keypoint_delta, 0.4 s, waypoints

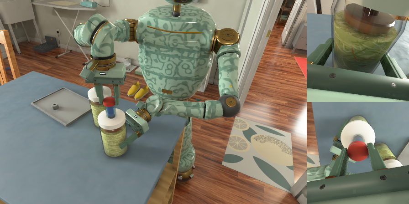R -131 356 492, 0 100 -1, -100 0 6, 39. L -129 527 493, -73 23 -64, -66 0 75, 93. Base. Camera 594, 2 59 81, 100 -3 0

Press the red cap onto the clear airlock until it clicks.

R500498501526500499475500502 L501500501504497494495497504 B500500500
